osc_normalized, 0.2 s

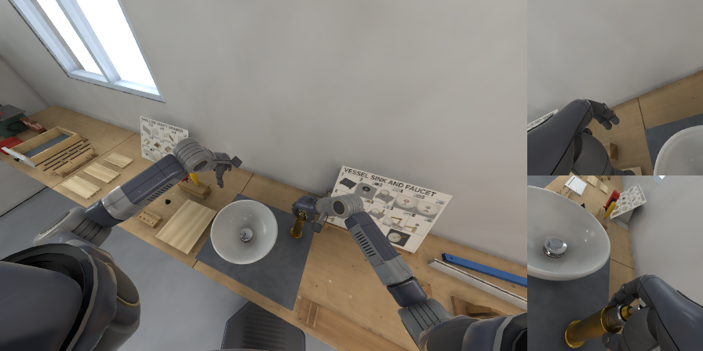R 470 -101 1021, 0 0 -100, 62 79 0, 30, tips 12 24 124, 22 70 126, 6 67 125, -10 42 56, -22 42 51. L 520 211 1174, 0 0 -100, -100 0 0, 69, tips 15 -5 125, 24 -88 126, 6 -88 125, -10 -40 66, -21 -39 60. Base. Camera 112 10 1679, 65 8 -76, 13 -99 0

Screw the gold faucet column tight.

[0.000, 0.000, 0.003, 0.009, -0.002, -0.610, 0.69, 0.000, 0.000, 0.000, 0.000, 0.000, 0.000, 0.000, 0.000, 0.000, 0.000, 0.000, 0.000, 0.000, 0.000, 0.000, 0.000, 0.000, 0.000, 0.000, 0.000, 0.000, -0.44, 0.000, 0.000, 0.000, 0.000, 0.000, 0.000, 0.000, 0.000, 0.000, 0.000, 0.000, 0.000, 0.000, 0.000, 0.000, 0.000, 0.000, 0.000]
